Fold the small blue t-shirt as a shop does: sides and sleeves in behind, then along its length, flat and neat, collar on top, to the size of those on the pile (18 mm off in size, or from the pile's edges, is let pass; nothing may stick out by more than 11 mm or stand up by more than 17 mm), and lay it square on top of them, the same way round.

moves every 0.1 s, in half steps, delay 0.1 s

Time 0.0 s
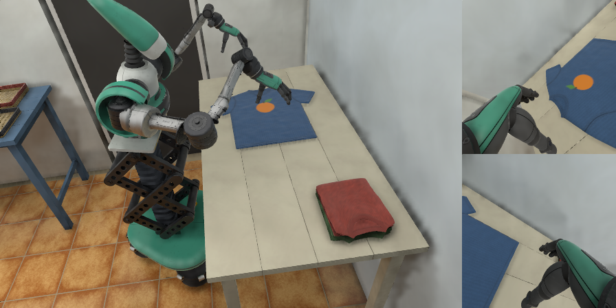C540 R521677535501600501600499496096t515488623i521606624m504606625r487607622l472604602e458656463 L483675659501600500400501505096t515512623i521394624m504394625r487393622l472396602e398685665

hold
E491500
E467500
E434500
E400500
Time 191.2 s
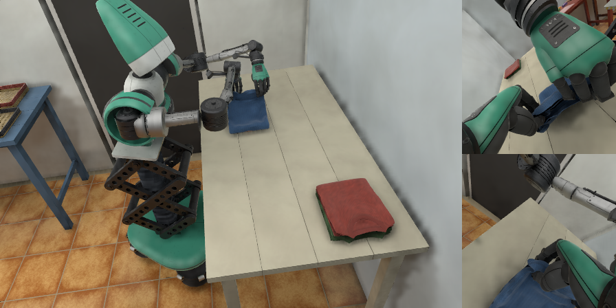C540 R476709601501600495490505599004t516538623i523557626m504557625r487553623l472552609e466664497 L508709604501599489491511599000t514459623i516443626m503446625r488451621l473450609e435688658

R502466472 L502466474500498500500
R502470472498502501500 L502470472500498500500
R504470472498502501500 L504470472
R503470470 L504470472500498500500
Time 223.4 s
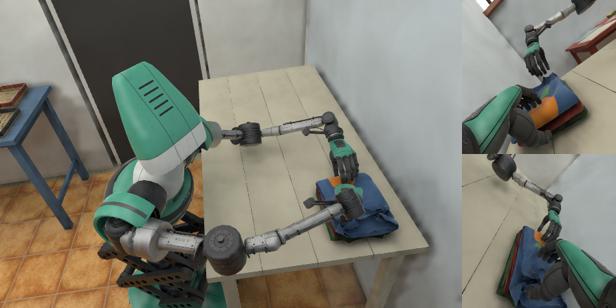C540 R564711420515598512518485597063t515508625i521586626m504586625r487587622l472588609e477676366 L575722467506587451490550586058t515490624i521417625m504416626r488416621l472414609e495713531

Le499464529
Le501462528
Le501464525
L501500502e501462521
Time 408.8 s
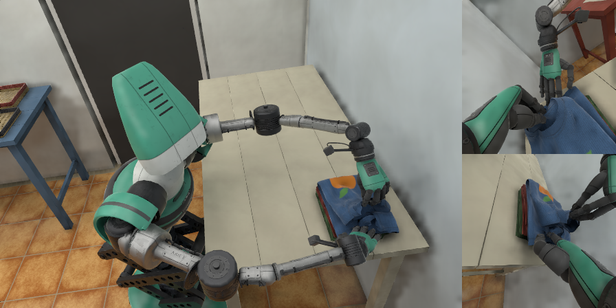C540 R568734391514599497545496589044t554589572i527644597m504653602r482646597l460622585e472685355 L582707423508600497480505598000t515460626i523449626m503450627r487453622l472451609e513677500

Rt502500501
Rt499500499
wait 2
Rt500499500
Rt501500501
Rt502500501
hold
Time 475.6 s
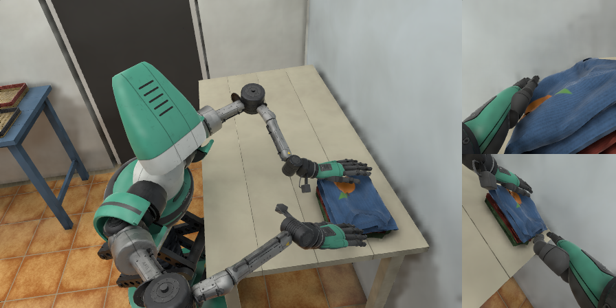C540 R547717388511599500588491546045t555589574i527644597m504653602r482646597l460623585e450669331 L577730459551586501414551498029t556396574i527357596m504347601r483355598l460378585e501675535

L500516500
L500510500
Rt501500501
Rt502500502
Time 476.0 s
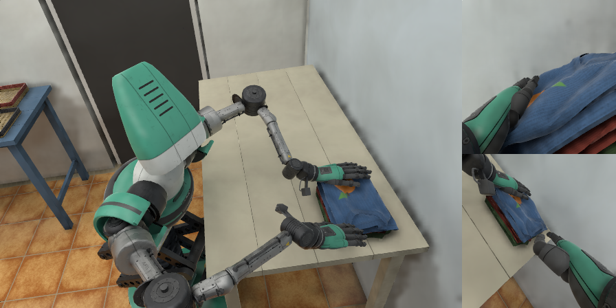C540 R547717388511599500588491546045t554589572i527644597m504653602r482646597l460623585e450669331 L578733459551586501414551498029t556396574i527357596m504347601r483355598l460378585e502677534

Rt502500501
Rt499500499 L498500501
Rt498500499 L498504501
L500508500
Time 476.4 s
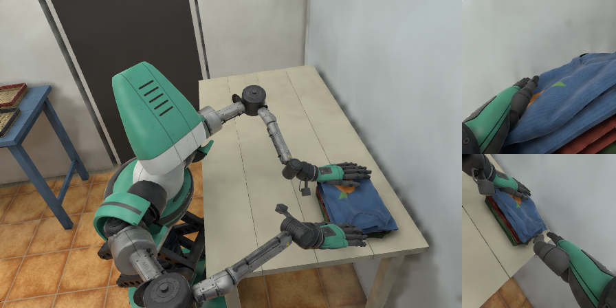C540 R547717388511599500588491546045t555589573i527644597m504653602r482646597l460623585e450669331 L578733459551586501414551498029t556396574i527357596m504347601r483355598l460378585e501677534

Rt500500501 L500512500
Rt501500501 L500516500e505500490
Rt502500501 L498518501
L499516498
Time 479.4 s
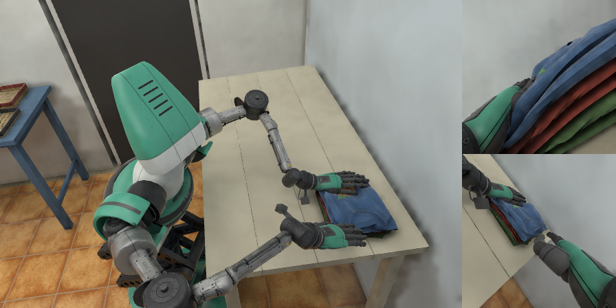C540 R547717388511599500588491546044t554589573i527644597m504653602r482646597l460623585e450669331 L577744459551586501414551498029t556396574i527357597m504347601r482355597l460378585e503681532

Rt502500501 L501504502
L501498502t501501500
Rt499500499 L501490502r500501501
L500482500
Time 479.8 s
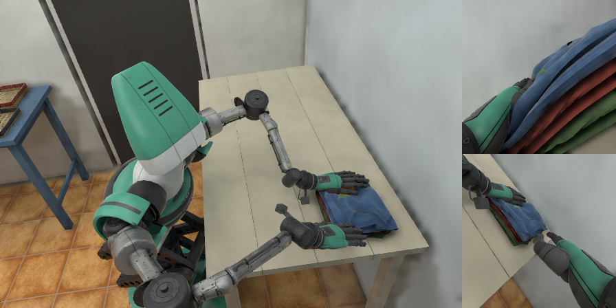C540 R547717388511599500588491546044t556589574i527644597m504653602r482646597l460623585e450669331 L577743459551586501414551498029t555396574i527357597m504347601r482355597l460378585e503681532

L500472500e498484501
L500466500i500500499
Rt501500501 L500464500t500499500i500499499r500499499
Rt502500501 L500466500
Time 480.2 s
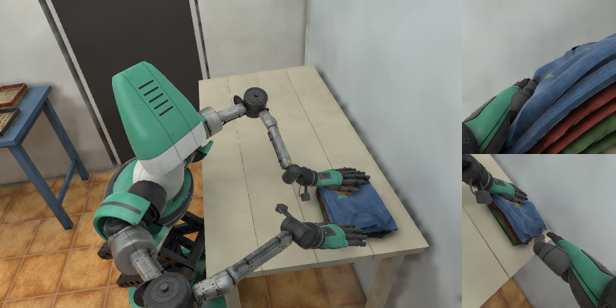C540 R547717388511599500588491546044t554589573i527644597m504653602r482646597l460623585e450669331 L577738459551586501414551498030t556397574i527358598m504347601r482356598l460378585e502678533

L500466500t499499500
Rt499500499 L500466500
L500466500
L500472500t501500500
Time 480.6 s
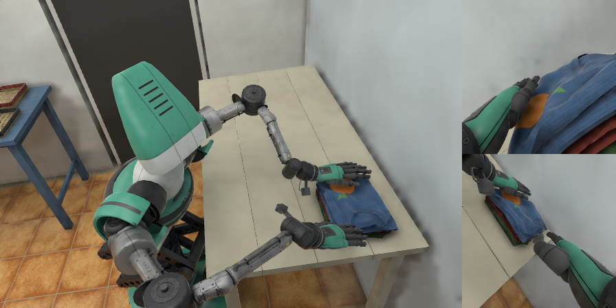C540 R547717388511599500588491546044t556589573i527644597m504653602r482646597l460623585e450669331 L577732459551586501414551498030t556396574i527356597m504347601r482355597l460378585e501676535

L500480500500498500500
Rt501500501 L500488500
Rt502500502 Lt499500500
Rt502500501
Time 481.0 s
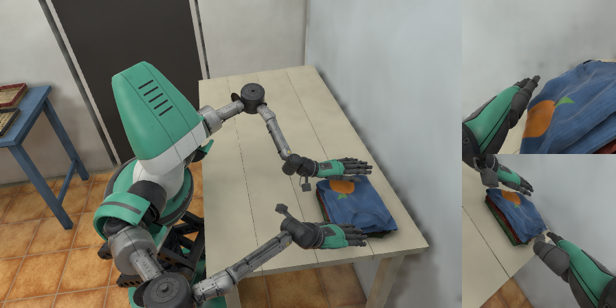C540 R547717388511599500588491546044t554589573i527644597m504653602r482646597l460623585e450669331 L577727459551586501414551497030t557397574i527356597m504347601r482355597l460378585e501675535

Rt499500499 Lt498499500
hold
L499498498500502500500
L500498496501506502500t499500500
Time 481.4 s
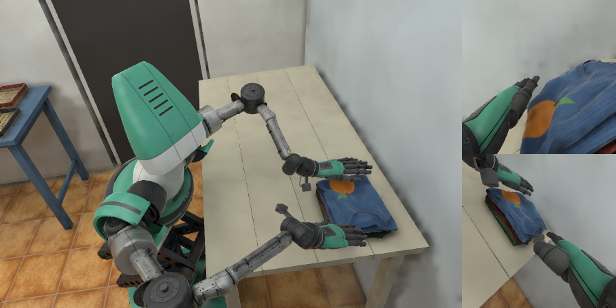C540 R547717388511599500588491546044t554589573i527644597m504653602r482646597l460623585e450669331 L577727459551586501414551497030t556396574i527356597m504347601r482355597l460378585e501675535

Rt501500501 L499496491502512503500
Rt502500501 L500496488501516506500e497488502
L500496484502520508500t501500500
Rt499500499 L500496481503522510500
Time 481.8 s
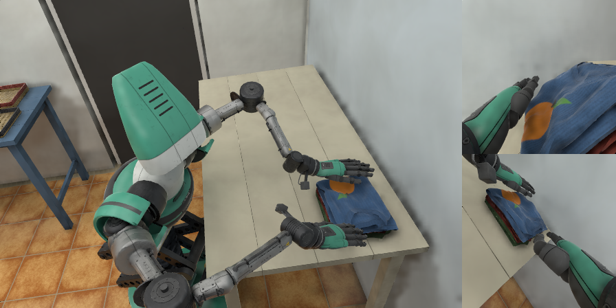C540 R547717388511599500588491546044t556589573i527644597m504653602r482646597l460623585e450669331 L577727457548588498413548506029t555396574i527356597m504347601r482355597l460378585e500674536

L500496481502524511500
L500494484502526511500
Rt500500501 L500496484503526512500t501500500
Rt501500501 L501498483505524511500
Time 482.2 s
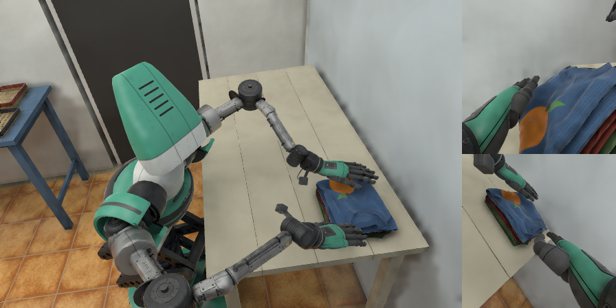C540 R547717388511599500588491546044t554589572i527644597m504653602r482646597l460623585e450669331 L577726453541591492412541523030t556396574i527356597m504347601r482355597l460378585e499672537

Rt502500501 L500498481503524510500t499500500
L500498484502526511500t497499500
Rt499500499 L501498486502526511500t496499500
L502496485502526511500t499500500e502482492
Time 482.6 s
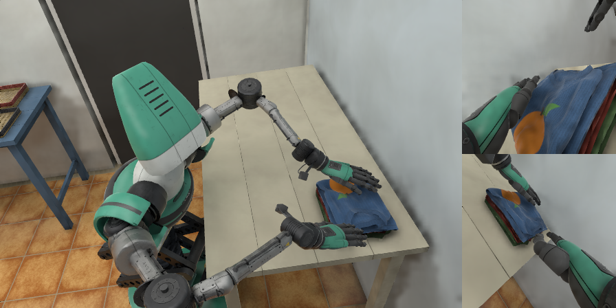C540 R547717388511599500588491546044t556589573i527644597m504653602r482646597l460623585e450669331 L577726449531594488415533540029t555396574i527356597m504347601r482355597l460378585e499670537

L500498484502524511500e505476485
L500498484503524510500
Rt501500501 L502504485503524510500
Rt502500502 L508506483504522507500e512500481
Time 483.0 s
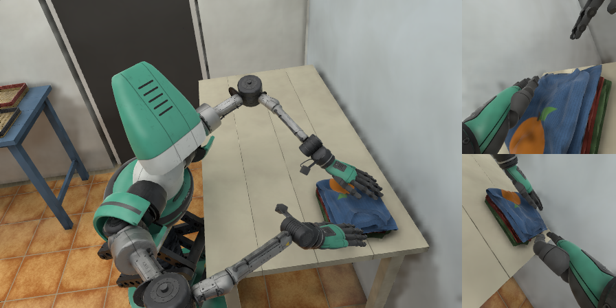C540 R547717388511599500588491546044t555589573i527644597m504653602r482646597l460623585e450669331 L577726445521597485422525557030t555396574i527356597m504347601r482355597l460378585e500665534

Rt501500501 L512514486504520507500e516518481
Rt499500499 L513524487503520505500e518524480
L511530491502514503500e513516483
L506536494
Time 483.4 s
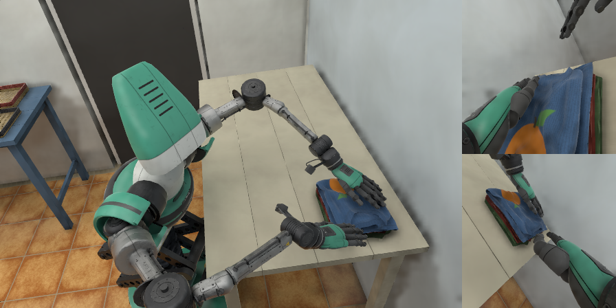C540 R547717388511599500588491546044t555589573i527644597m504653602r482646597l460623585e450669331 L579730443515598485429521567030t555396574i527356597m504347601r482355597l460378585e502668531

L502530496500502500500
Rt501500501 L501524497
Rt502500501 L501512497
L500506496
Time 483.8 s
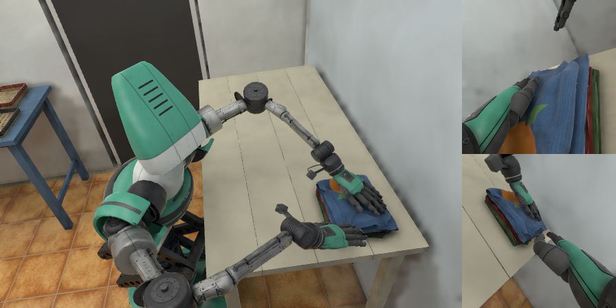C540 R547717388511599500588491546044t556589573i527644597m504653602r482646597l460623585e450669331 L580736442515598485430521568030t555396574i527356597m504347601r482355597l460378585e504671528

Rt499500499 L502500492
Rt498499499 L503500489
L504500488m500500501
L504500488
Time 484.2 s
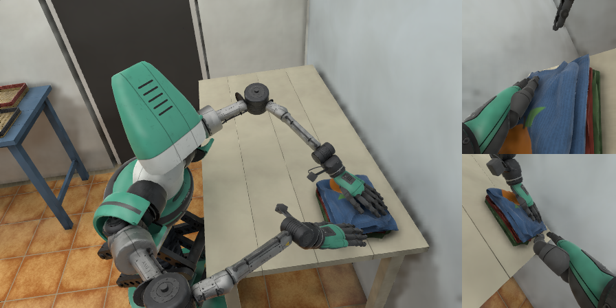C540 R547717388511599500588491546045t554589572i527644597m504653602r482646597l460623585e450669331 L580736440515598485430521568030t555396574i527356597m504347601r482355597l460378585e505671527

Rt501500501 L504500488
Rt502500502 L504502488
L503502489i500501500
Rt498500499 L503500489
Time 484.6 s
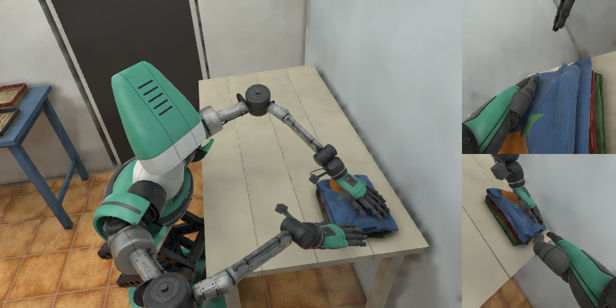C540 R547717388511599500588491546045t556588574i527644597m504653602r482646597l460623585e450669331 L581736438515598485430521568030t555396574i527356597m504346602r482355597l460378585e506671525

L504500491
Rt498500499 L503500493
hold
Rt501500501 Li500500501
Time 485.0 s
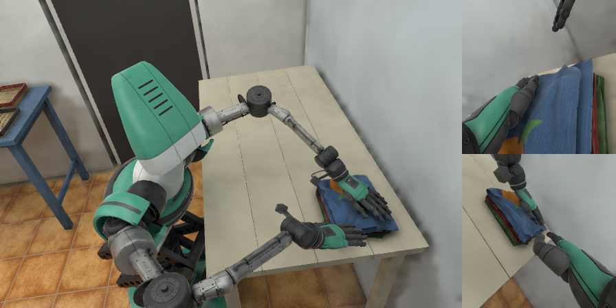C540 R547717388511599500588491546045t553589573i527644597m504653602r482646597l460623585e450669331 L582737436515598485430521568030t555396574i527357596m504346602r482355597l460378585e507671523

Rt502500501
hold
Rt500500499
Rt505496505i499496505m500498502 L499500498
Rt515478521i497487513m500489510r501497503l500499501
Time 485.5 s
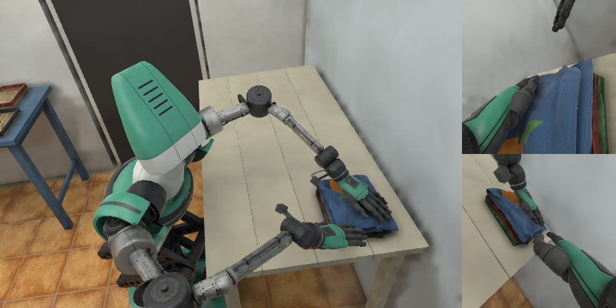C540 R547717388511599500588491546045t555589573i527644597m504653602r482646597l460623585e450669331 L582737436515598485430521568030t555396574i527357597m504346602r482355597l460378585e507671523

Rt508448541i495472522m500473518r503484514l502498503
Rt473421545i496472520m500467518r504476518l507491510
Rt449430530m500468512r504470516l510485514
Rt455456511m500480506r502477509l509483514 Li501500500
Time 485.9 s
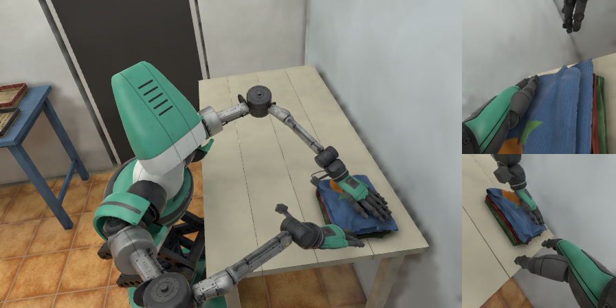C540 R547717388511599500588491546079t553524622i522616620m504622622r486625616l465617592e450669331 L582737436515598485430521568030t555396574i527357597m504346602r482355597l460378585e507671523

Rt477475498i499492503m500489502r501488504l505490508
Rt493486496l501497502
Rt495498499i499494502m500496500r500496500l501498501
R502498503t496508500i500492502m500492500r500491500l501496502 L500500500
